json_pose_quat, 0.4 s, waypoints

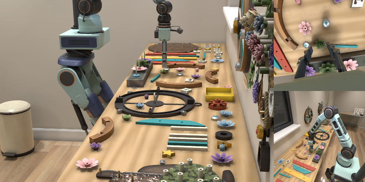R 451 -117 862, -1 0 -100, 10 -99 0, 60. Base. Camera 678 -2303 1368, -16 94 -29, 99 16 -3
{"arm": {"position": [0.451, -0.117, 0.862], "rotation": [0.000, 0.999, 0.051, -0.004], "gripper": 0.060}, "base": [0.000, 0.000, 0.000]}

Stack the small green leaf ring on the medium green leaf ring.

{"arm": {"position": [0.453, -0.120, 0.827], "rotation": [-0.003, 0.999, 0.039, -0.003]}}
